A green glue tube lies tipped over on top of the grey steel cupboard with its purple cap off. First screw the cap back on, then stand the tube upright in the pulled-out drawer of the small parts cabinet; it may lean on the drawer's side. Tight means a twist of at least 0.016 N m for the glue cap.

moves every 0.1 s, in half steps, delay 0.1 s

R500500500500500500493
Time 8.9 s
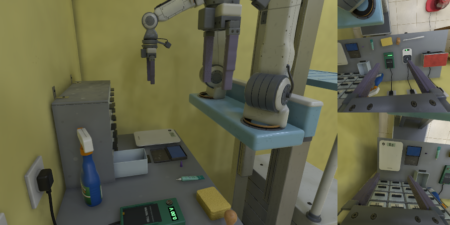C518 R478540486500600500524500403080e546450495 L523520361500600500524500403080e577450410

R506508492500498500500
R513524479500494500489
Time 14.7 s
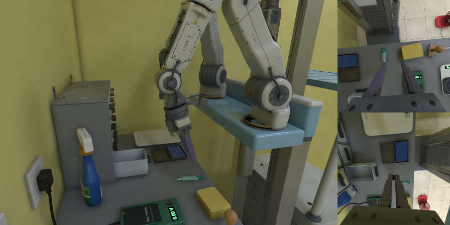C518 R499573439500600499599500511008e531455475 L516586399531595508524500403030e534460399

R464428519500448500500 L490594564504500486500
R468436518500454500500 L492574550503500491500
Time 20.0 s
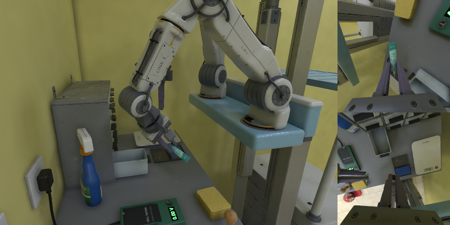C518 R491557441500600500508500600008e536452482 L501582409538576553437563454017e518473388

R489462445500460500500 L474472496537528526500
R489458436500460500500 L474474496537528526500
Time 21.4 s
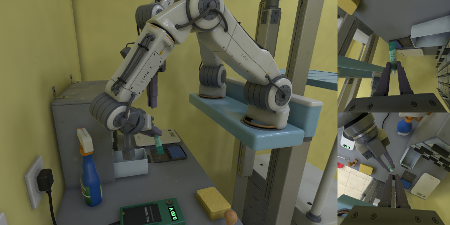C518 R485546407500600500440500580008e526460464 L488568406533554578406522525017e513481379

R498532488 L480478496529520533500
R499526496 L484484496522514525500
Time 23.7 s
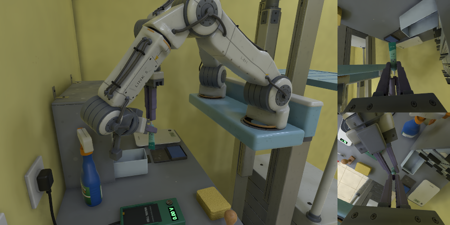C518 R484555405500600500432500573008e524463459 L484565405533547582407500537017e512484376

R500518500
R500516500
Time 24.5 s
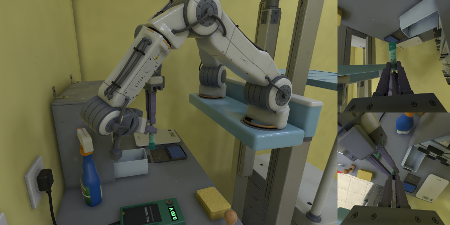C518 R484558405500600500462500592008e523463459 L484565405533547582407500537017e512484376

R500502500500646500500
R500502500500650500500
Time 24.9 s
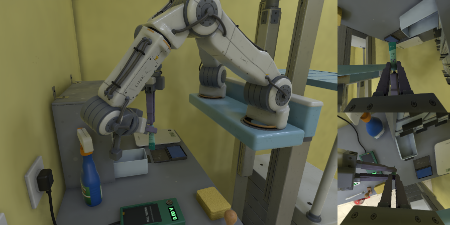C518 R484558405500600500527500596008e523463459 L484565405533547582407500537017e512484376

R500502500500652500500
R500502500500652500500
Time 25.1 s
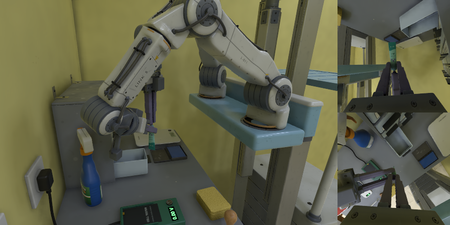C518 R484558405500600500562500579008e523463459 L484565405533547582407500537017e512484376

R500500500498652501500
R500500500498652501500
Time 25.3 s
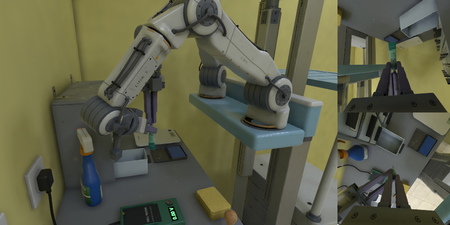C518 R484558405500600500592500540008e523463459 L484565405533547582407500537017e512484376

R500500500498652501500
R500500500500654500500
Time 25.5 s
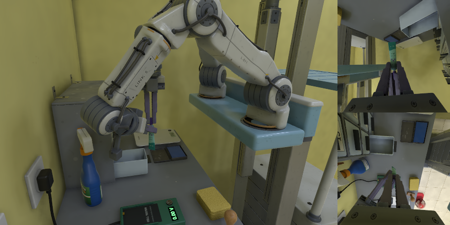C518 R484558405500600500599500512008e523463459 L484565405533547582407500537017e512484376

R500500500500654500500
R500500500500652500500
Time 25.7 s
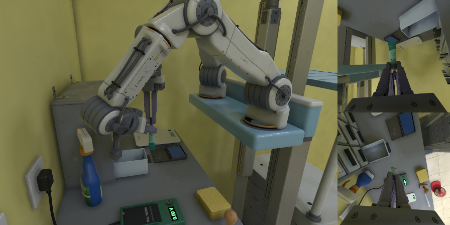C518 R484558405500600500593500463008e523463459 L484565405532547582407500537017e512484376

R500500500500652500500
R500502500500652500500
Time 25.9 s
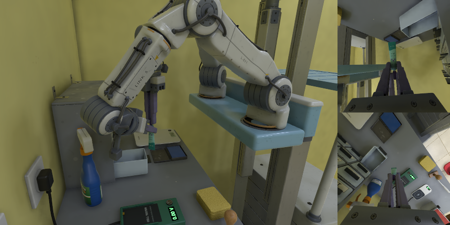C518 R484558405500600500572500430008e523463459 L484565405532547582407500537017e512484376

R500502500500652500500
R500500500500652500500
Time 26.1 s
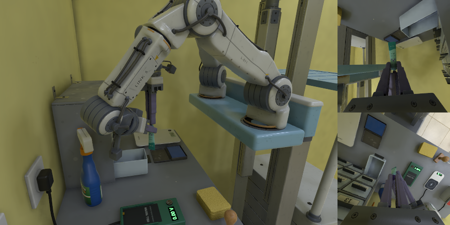C518 R484558405500600500548500412008e523463459 L484565405532547582407500537017e512484376

R500500500498654501500
R500500500498654501500
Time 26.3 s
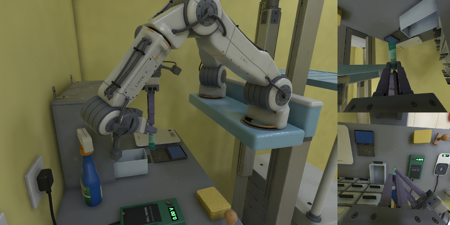C518 R484558405500600500511500401008e523463459 L484565405532547582407500537017e512484376

R500500500498654501500
R500500500500652500500
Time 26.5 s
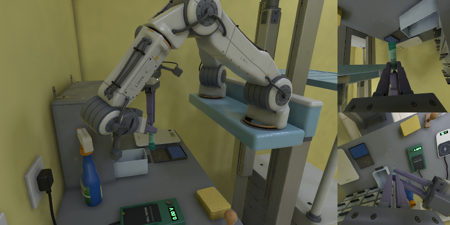C518 R484558405500600500462500407008e523463459 L484565405532547582407500537017e512484376

R500500500500652500500
R500500500500652500500
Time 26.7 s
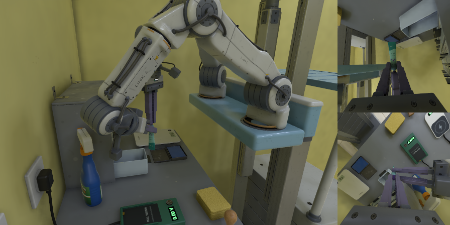C518 R484558405500600500437500422008e523463459 L484565405532547582407500537017e512484376

R500500500500652500500
R500500500500652500500
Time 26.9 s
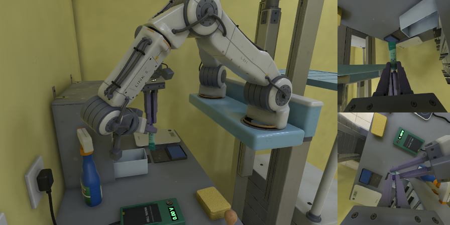C518 R484558405500600500412500453008e523463459 L484565405532547582407500537017e512484376

R500500500500648500500
R500500500500626500500
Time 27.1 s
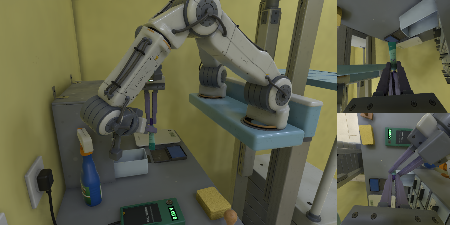C518 R484559405500600500401500490008e523463459 L484565405533547582407500537017e512484376

R500500500500598500500
R500500500500562500500
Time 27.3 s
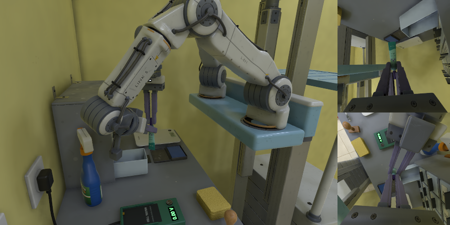C518 R484559405500600500403500524008e523463459 L484565405533547582407500537017e512484376

hold
hold
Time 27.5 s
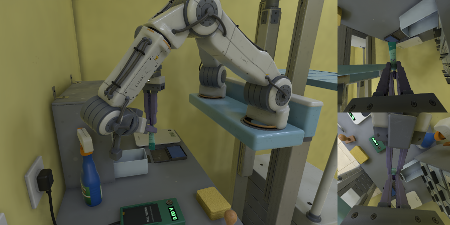C518 R484559405500600500408500540008e523463459 L484565405533547582407500537017e512484376

hold
hold
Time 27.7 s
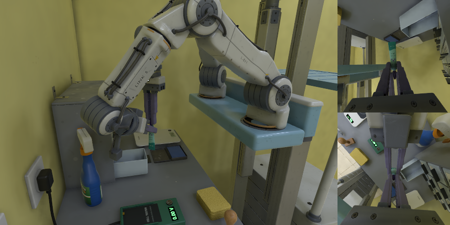C518 R484559405500600500410500543008e523463459 L484565405533547582407500537017e512484376

hold
L500498500500500500497
L500498500500498500500
L500498500500490500500
L500500500500478500500
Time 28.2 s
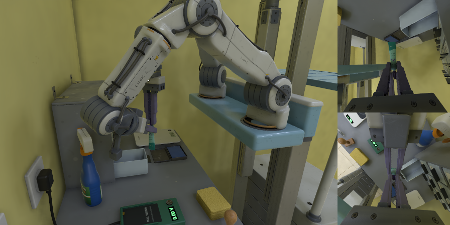C518 R484559405500600500410500543008e523463459 L484565405532547582407500537016e512484376

L500500500500464500500
L500500500500454500500
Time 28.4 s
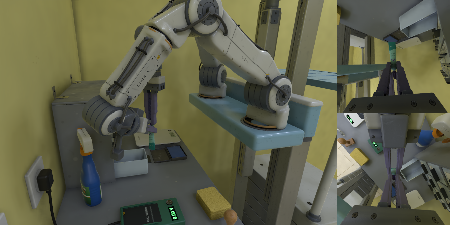C518 R484559405500600500410500543008e523463459 L484564405529547583406500533016e513483376

L500498500500448500500
L500498500500446500500
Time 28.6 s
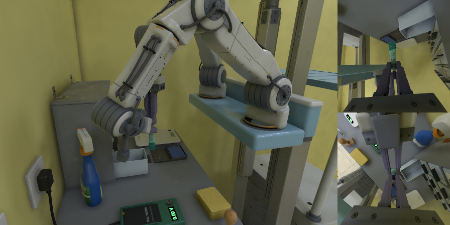C518 R484559405500600500410500543008e523463459 L484565405520547586403500523016e516481375

L500498500500446500500
L500500500500446500500
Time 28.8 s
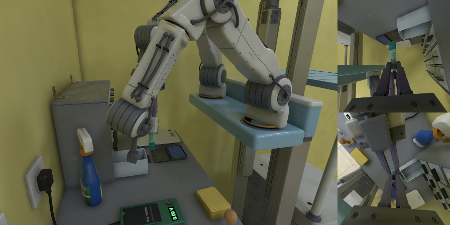C518 R484559405500600500410500543008e523463459 L484564405508547588400500509016e519478374

L500500500500446500500
L500500500500446500500
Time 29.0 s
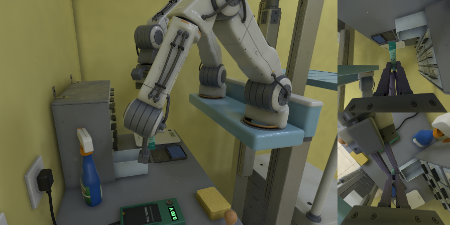C518 R484559405500600500410500543008e523463459 L484564406495547588400500495016e523475373

L500500500499448498500
L500500500499454498500
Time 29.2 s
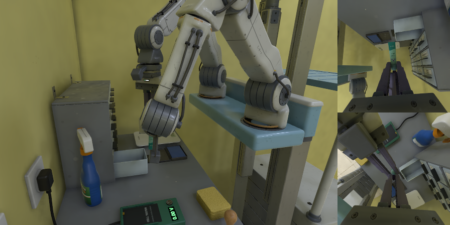C518 R484559405500600500409500542008e523463459 L484564406483547586402499481016e527472373

L500500500499462498500
L500500500500472500500
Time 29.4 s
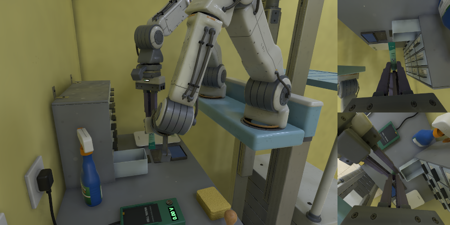C518 R484559405500600500409500542008e523463458 L484564405471547583405500468016e530469373

L500500500500482500500
hold
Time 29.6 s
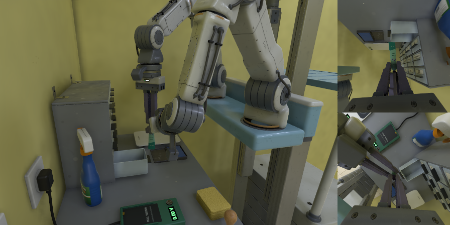C518 R484559405500600500409500543008e523463458 L484564405463548580409500458016e532467374

hold
hold
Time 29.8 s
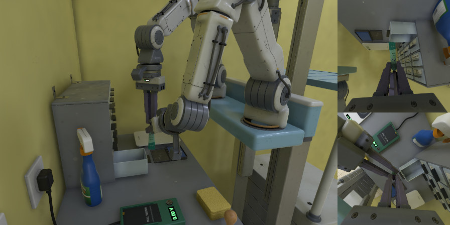C518 R484559405500600500410500543008e523463458 L484565405461548579410500456016e533467374

hold
L500500500500500500528
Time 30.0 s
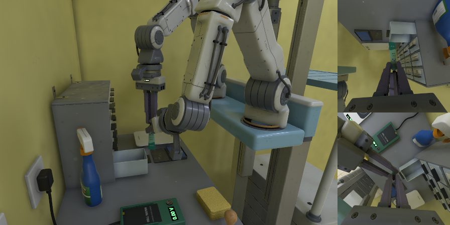C518 R484559405500600500409500543008e523463458 L484565405461548579410500456016e533467374

hold
hold
